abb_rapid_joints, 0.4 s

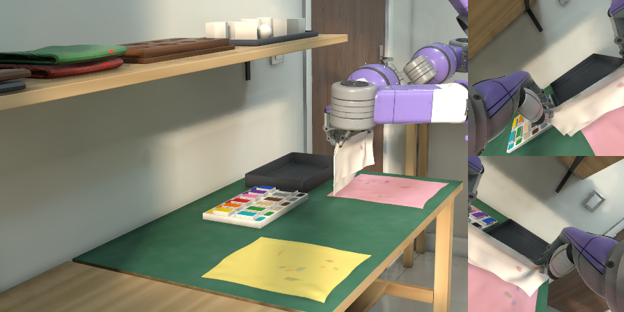R joints 134 47 -96 136 -137 86 -87, 505 -97 160, 26 1 -97, 97 0 26, 0, tips 13 34 124, 23 45 124, 6 47 125, -11 43 55. L joints 126 47 -88 136 42 -90 88, 505 97 160, 26 0 -97, -97 0 -26, 0, tips 15 -32 124, 23 -45 124, 6 -44 124, -10 -43 56. Torso joints 316. Base. Camera -259 1712 544, 54 -81 -23, -83 -55 -3
T_ROB_R: MoveAbsJ [133.6,46.6,-96.1,135.8,-136.6,86.2,-87.4], vmax, fine, tool0;
T_ROB_R: g_MoveTo 0.0;
T_ROB_R: Set_thumb [13.4,34.1,123.6];
T_ROB_R: Set_index [23.4,44.8,123.8];
T_ROB_R: Set_middle [6.3,47.1,125.1];
T_ROB_R: Set_ring [-10.7,43.3,55.5];
T_ROB_L: MoveAbsJ [125.5,46.8,-87.5,135.8,41.5,-90.2,88.0], vmax, fine, tool0;
T_ROB_L: g_MoveTo 0.0;
T_ROB_L: Set_thumb [15.3,-32.0,123.6];
T_ROB_L: Set_index [23.5,-45.0,123.9];
T_ROB_L: Set_middle [6.4,-43.8,123.8];
T_ROB_L: Set_ring [-10.0,-42.9,55.5];
Set_torso [316.4];
Set_base [0.0,0.0,0.0];

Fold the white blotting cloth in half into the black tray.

T_ROB_R: MoveAbsJ [133.6,46.4,-96.2,135.6,-136.5,86.3,-87.5], vmax, fine, tool0;
T_ROB_R: Set_thumb [21.5,76.5,99.8];
T_ROB_R: Set_index [15.8,27.3,113.4];
T_ROB_R: Set_middle [3.2,27.0,111.5];
T_ROB_R: Set_ring [-10.7,43.4,55.5];
T_ROB_L: MoveAbsJ [125.4,47.2,-87.5,135.8,41.4,-89.9,87.8], vmax, fine, tool0;
T_ROB_L: Set_thumb [18.4,-57.7,113.2];
T_ROB_L: Set_index [18.9,-34.7,118.7];
T_ROB_L: Set_middle [4.4,-34.9,118.2];
T_ROB_L: Set_ring [-10.0,-42.7,55.9];
Set_base [4.2,-19.4,0.1];
